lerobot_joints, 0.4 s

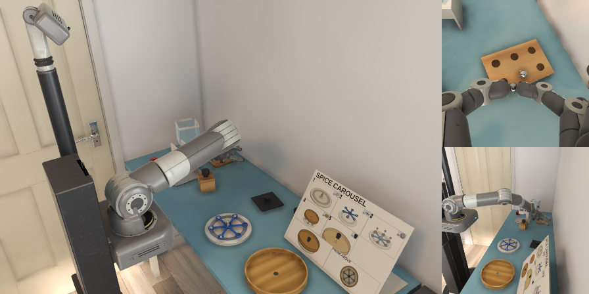R joints -3 77 53 77 95 -21 -60, 691 523 52, 35 58 -74, 90 -44 9, 8, tips 0 -20 158, 30 107 170, 0 11 161, -30 108 170. Torso joints 846. Camera -187 -1024 1073, 44 76 -47, 85 -52 -5
{"j1.pos": -3.2, "j2.pos": 77.1, "j3.pos": 53.5, "j4.pos": 77.4, "j5.pos": 94.5, "j6.pos": -21.3, "j7.pos": -60.5, "grip.pos": 5, "thumb_x.pos": 0.0, "thumb_y.pos": -19.9, "thumb_z.pos": 158.5, "index_x.pos": 30.3, "index_y.pos": 107.4, "index_z.pos": 169.5, "middle_x.pos": 0.0, "middle_y.pos": 11.5, "middle_z.pos": 160.7, "ring_x.pos": -30.3, "ring_y.pos": 107.9, "ring_z.pos": 170.4, "t1.pos": 846.2}

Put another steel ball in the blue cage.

{"j1.pos": 8.6, "j2.pos": 74.0, "j3.pos": 57.2, "j4.pos": 93.6, "j5.pos": 65.5, "j6.pos": -27.6, "j7.pos": -25.4, "grip.pos": 0, "thumb_x.pos": 0.0, "thumb_y.pos": -15.8, "thumb_z.pos": 156.6, "index_x.pos": 30.3, "index_y.pos": 101.3, "index_z.pos": 173.3, "middle_x.pos": 0.0, "middle_y.pos": 5.9, "middle_z.pos": 158.1, "ring_x.pos": -30.3, "ring_y.pos": 112.5, "ring_z.pos": 167.0, "t1.pos": 846.1}
